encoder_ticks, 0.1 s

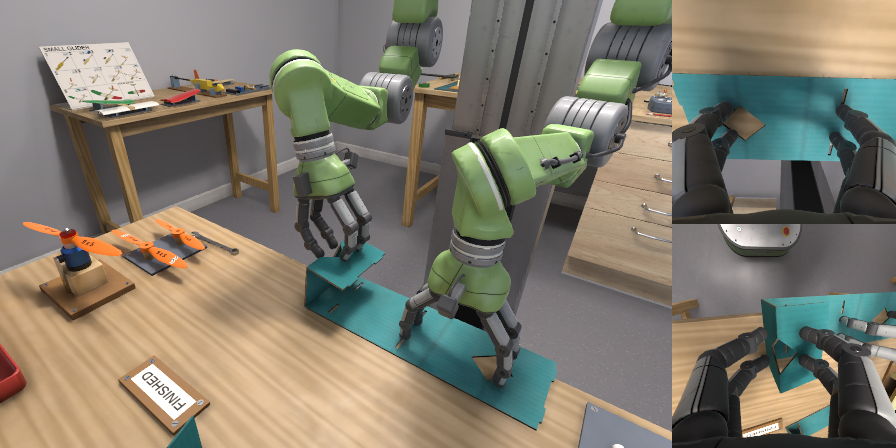R joints -4 -14 56 66 146 136 50, 481 -100 85, 1 28 -96, 3 96 28, 35, tips 18 -25 147, 18 25 146, -18 25 146, -18 -25 147. L joints -11 -5 47 57 138 122 -123, 505 115 16, 0 0 -100, -3 -100 0, 115, tips 18 66 146, 18 -65 147, -18 -65 147, -18 66 147. Torso joints 789. Base. Camera 920 199 418, -72 -50 -48, -57 82 1
2000,1890,2690,2803,3707,3590,2618,35,18,-25,147,18,25,146,-18,25,146,-18,-25,147,1923,1992,2584,2691,3616,3437,651,115,18,66,146,18,-65,147,-18,-65,147,-18,66,147,789,0,0,2048

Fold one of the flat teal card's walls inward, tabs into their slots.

1923,1907,2697,2774,3599,3592,2661,35,18,-25,147,18,25,147,-18,25,147,-18,-25,147,1918,1994,2574,2687,3611,3424,663,115,18,65,147,18,-66,146,-18,-64,147,-18,55,149,788,0,0,2048
